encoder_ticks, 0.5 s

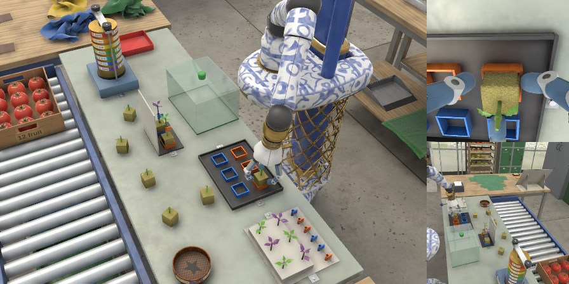R joints -68 47 -15 93 5 43 -5, 361 405 45, 10 -9 -99, 52 85 -3, 51, tips 0 -34 146, 29 17 146, -29 17 146. Torso joints 545. Base. Camera 905 1181 1105, -31 -64 -70, -90 44 0
1279,2583,1878,3102,2108,2534,1987,51,0,-34,146,29,17,146,-29,17,146,545,0,0,2048

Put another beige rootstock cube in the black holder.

1271,2452,1864,3064,2074,2699,1993,62,0,-39,146,34,20,146,-34,19,146,545,0,0,2048
